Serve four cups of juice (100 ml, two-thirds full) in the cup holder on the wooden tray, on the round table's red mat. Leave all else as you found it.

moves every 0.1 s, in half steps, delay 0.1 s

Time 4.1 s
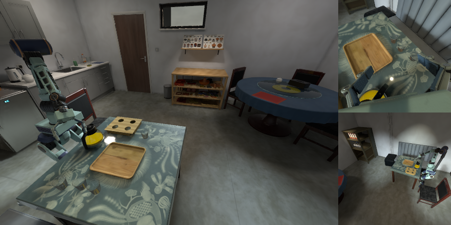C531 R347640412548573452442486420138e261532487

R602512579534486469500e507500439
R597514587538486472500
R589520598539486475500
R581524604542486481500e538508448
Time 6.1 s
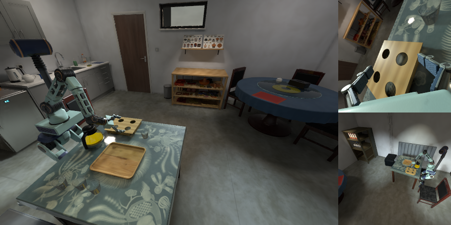C531 R388677489548562563548542423138e318558473

R478520490478450477500e535534539
R478516490482454480500e531532539
R478514490483456482500e526532538
R479508492485460483500e521528537
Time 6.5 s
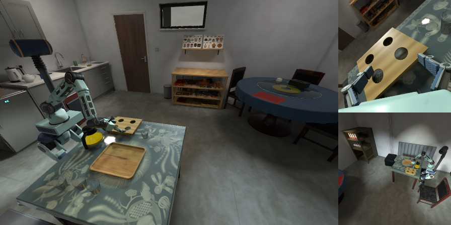C531 R383681487534565568579520442138e326566481

R480504494487462486500e518526534
R483502497491468489500e514524531
R486502498491472491500e512522527
R488500497492476493500e510518522
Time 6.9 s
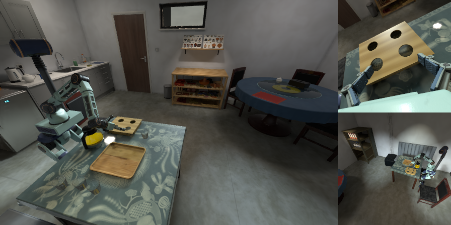C531 R379682486522569569593506465138e330571489

R490498498495480494500e507514519
R493500499498486495500e506512513
R494500501498490496500
hold
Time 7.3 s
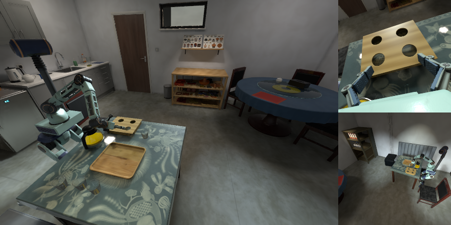C531 R377682486516570569597500478138e331575493

hold
hold
R500500500500500500480
hold
hold
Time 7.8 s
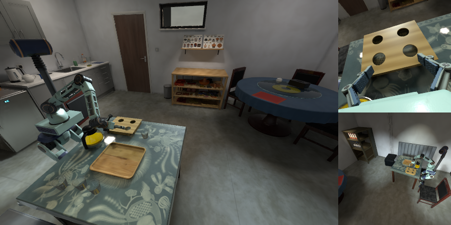C531 R377682486515570569598500479134e331575493

hold
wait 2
R501502502
R502510510498498501500
R504520522
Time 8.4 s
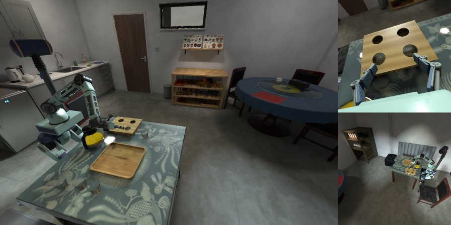C531 R377682486515570569598500479118e331575493

R503528531
R505532535500498500500e509522520
R507534534
R505534535
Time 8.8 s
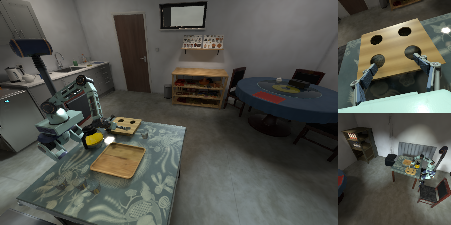C531 R377687492514571569598500481118e333578497

R506530532
R505526526
R504522522
R502516514
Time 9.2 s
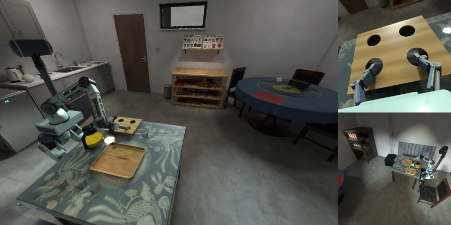C531 R379694499513571569598500481118e334581500

R503508507
hold
hold
R498500501500500500460
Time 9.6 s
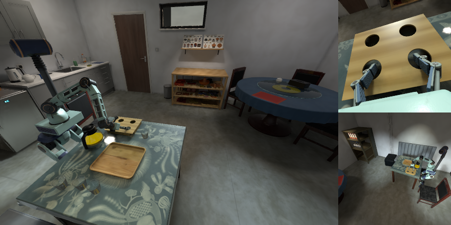C531 R379697501514571569598500481118e334583501

R500500500500500500460
R500500500500500500460
R500500500500500500460
R500500500500500500469
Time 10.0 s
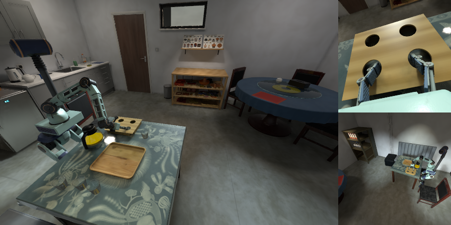C531 R379696501514571569598500481095e334583501

hold
hold
hold
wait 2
R499490498
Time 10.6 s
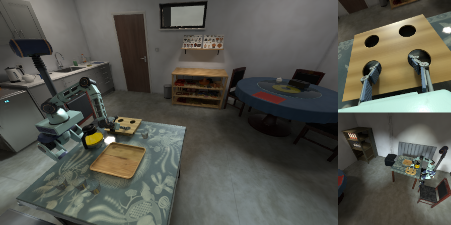C531 R379696501514571569598500481088e334582501

R501476497500504500500
R504462494502510499500
R506456484502516499500e483470501
R511454475503524501500
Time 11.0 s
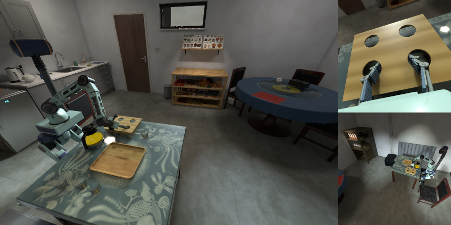C531 R380691500517571568597500475088e332578501

R510458473503532501500
R511462471502536499500
R512462468502536499500
R514462467500534500500
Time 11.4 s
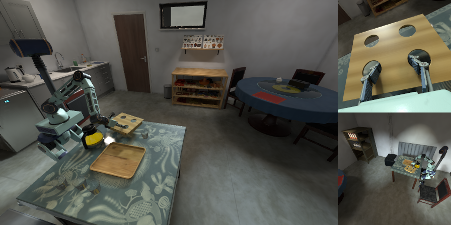C531 R382682494534571562588500452087e326570501

R514464467500534500500
R512468468502536499500e469468510
R512472468502538499500
R512480468500536500500
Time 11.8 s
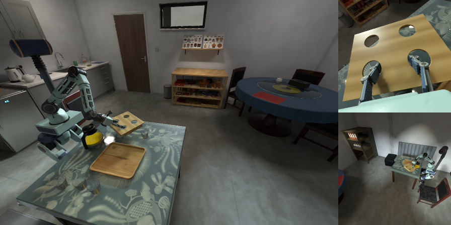C531 R385675486550571550571501429087e320562502

R511488466500536500500
R511496466500536500500
R513498466500536500500
R512498468500536500500
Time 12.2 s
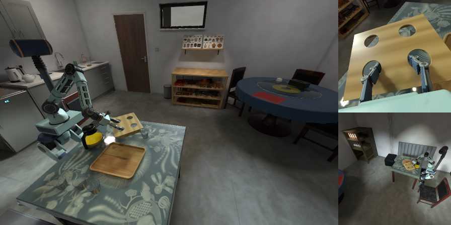C531 R388673478562572532544501410087e313557505

R512498468501538497500
R512498468501536497500e488496527
R509498467500536500500
R511498466500536500500
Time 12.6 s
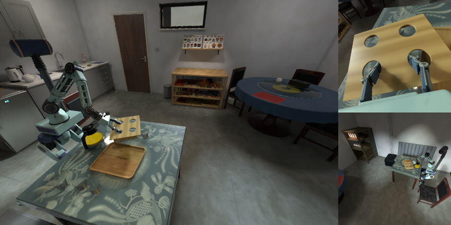C531 R391673472568571515521501402087e311556508

R511496466499536498500
R512498468499536498500
R512498468499538498500
R512498468500538500500
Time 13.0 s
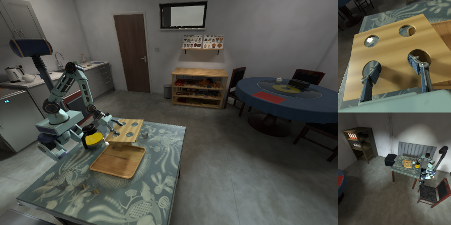C531 R393673465570572495491501400087e309556513

R509498467500536500500
R509498467499536498500
R509498467499536498500
R512498468497536499500
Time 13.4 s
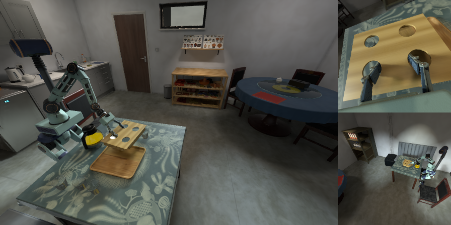C531 R395673458565572475463501407087e308558518

R511498466497536499500
R510498469499536498500
R509498467499536498500
R509502467499536498500
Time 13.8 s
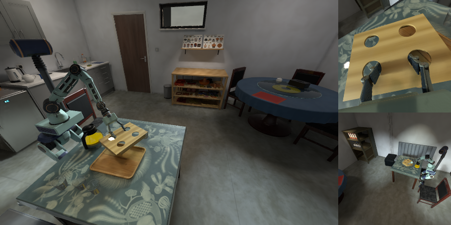C531 R398673450554572457438501422087e310562521

R510504469499536498500
R509508467500536500500
R510510469500534500500
R509514467497536499500
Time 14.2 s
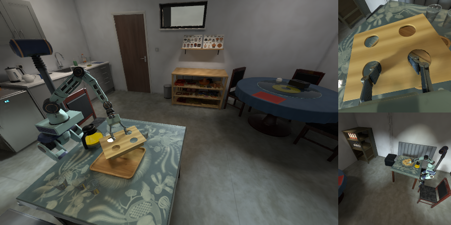C531 R400675443539573443418500443087e316567520

R510516469497536497500
R510518469498534496500
R509518467499534498500
R509516467497536499500
